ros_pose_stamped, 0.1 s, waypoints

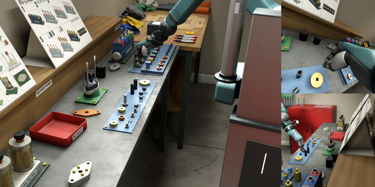R 209 618 902, -16 13 -98, 50 86 4, 0, tips 16 40 124, 17 55 125, 6 45 62. Base. Camera -1222 24 1472, 84 34 -42, 39 -92 3
pose: {position: {x: 0.2092, y: 0.6177, z: 0.9020}, orientation: {x: -0.258, y: -0.960, z: -0.045, w: 0.094}}
gripper: {position: 0.0000}
thumb: {thumb_x: 0.0155, thumb_y: 0.0395, thumb_z: 0.1241}
index: {index_x: 0.0168, index_y: 0.0553, index_z: 0.1254}
middle: {middle_x: 0.0063, middle_y: 0.0450, middle_z: 0.0623}
base: {forward: 0.0000, left: 0.0000, turn_left: 0.000}

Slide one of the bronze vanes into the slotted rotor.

pose: {position: {x: 0.2087, y: 0.6194, z: 0.9020}, orientation: {x: -0.258, y: -0.961, z: -0.045, w: 0.094}}
gripper: {position: 0.0010}
thumb: {thumb_x: 0.0163, thumb_y: 0.0504, thumb_z: 0.1206}
index: {index_x: 0.0184, index_y: 0.0447, index_z: 0.1216}
middle: {middle_x: 0.0063, middle_y: 0.0450, middle_z: 0.0621}
base: {forward: -0.0203, left: 0.0002, turn_left: -0.011}
